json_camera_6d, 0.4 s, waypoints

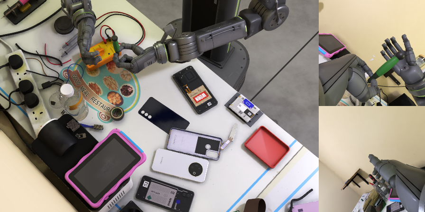R -134 -149 1187, 84 44 -31, -54 75 -39, 0, tips 54 81 67, 20 68 89, 4 71 93, -11 66 89, -27 58 76. L -126 -149 1293, -93 -34 17, 37 -86 34, 0, tips 15 -28 90, 16 -45 92, 5 -38 52, -8 -36 47, -18 -35 42. Base. Camera 1380, -3 -39 -92
{"right": {"position": [-0.134, -0.149, 1.187], "rotation": [-0.054, -0.496, -0.867, -0.535, 0.747, -0.394], "gripper": 0.000, "thumb": [0.054, 0.081, 0.067], "index": [0.020, 0.068, 0.089], "middle": [0.004, 0.071, 0.093], "ring": [-0.011, 0.066, 0.089], "little": [-0.027, 0.058, 0.076]}, "left": {"position": [-0.126, -0.149, 1.293], "rotation": [-0.030, -0.383, -0.923, 0.374, -0.861, 0.345], "gripper": 0.000, "thumb": [0.015, -0.028, 0.090], "index": [0.016, -0.045, 0.092], "middle": [0.005, -0.038, 0.052], "ring": [-0.008, -0.036, 0.047], "little": [-0.018, -0.035, 0.042]}, "base": [0.000, 0.000, 0.000]}

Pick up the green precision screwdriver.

{"right": {"position": [-0.089, -0.156, 1.208], "rotation": [-0.055, -0.496, -0.866, -0.535, 0.747, -0.394], "gripper": 0.000, "thumb": [0.054, 0.081, 0.067], "index": [0.020, 0.068, 0.088], "middle": [0.004, 0.071, 0.093], "ring": [-0.012, 0.066, 0.089], "little": [-0.027, 0.058, 0.076]}, "left": {"position": [-0.126, -0.149, 1.292], "rotation": [-0.030, -0.384, -0.923, 0.374, -0.861, 0.345], "gripper": 0.000, "thumb": [0.017, -0.040, 0.085], "index": [0.018, -0.036, 0.087], "middle": [0.005, -0.038, 0.052], "ring": [-0.008, -0.036, 0.047], "little": [-0.018, -0.035, 0.042]}, "base": [0.000, 0.000, 0.000]}
